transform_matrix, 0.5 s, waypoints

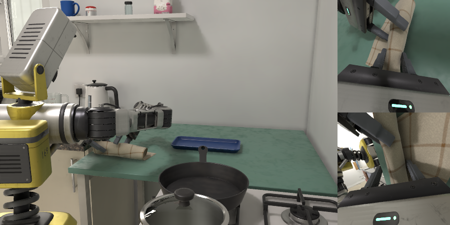R 430 -216 43, -61 43 -66, 65 -20 -73, 68. L 441 -152 41, 11 -77 -63, -85 25 -45, 40. Base. Camera -898 -419 484, 98 -1 -21, -1 -100 -1
right matrix: 0.447 0.653 -0.612 0.430 0.880 -0.196 0.434 -0.216 0.163 -0.732 -0.662 0.043; gripper: 0.068
left matrix: -0.509 -0.854 0.106 0.441 -0.586 0.253 -0.770 -0.152 0.631 -0.454 -0.629 0.041; gripper: 0.040
base: 0.000 0.000 0.000

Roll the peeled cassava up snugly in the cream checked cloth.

right matrix: 0.275 0.959 0.072 0.426 0.933 -0.284 0.222 -0.217 0.233 0.006 -0.972 0.039
left matrix: -0.185 -0.960 -0.210 0.442 -0.680 0.279 -0.678 -0.152 0.709 0.018 -0.705 0.037; gripper: 0.029
